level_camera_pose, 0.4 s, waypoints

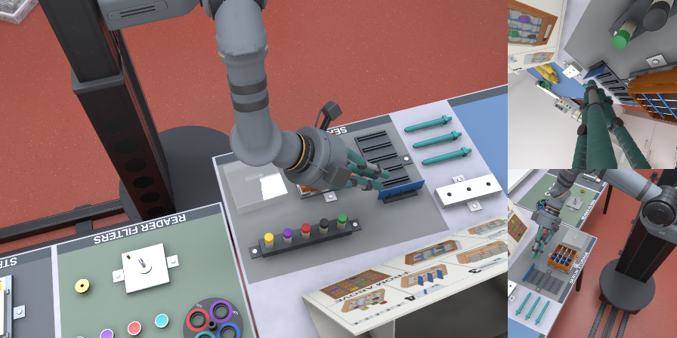R 183 837 512, 74 65 15, -64 76 -13, 14. Camera 924, -5 84 54, 100 6 0
R546709378574565515436576487014

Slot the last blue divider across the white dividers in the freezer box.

R557718380573565519437576484014
